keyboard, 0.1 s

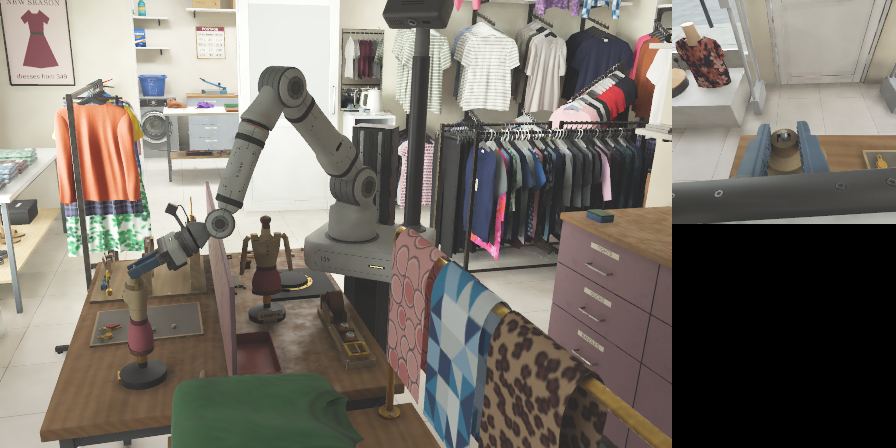R -458 506 1275, -85 43 -31, -34 0 94, 25. Base. Camera 786, 1 29 96, 100 -2 0

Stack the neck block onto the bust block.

> f1 x25
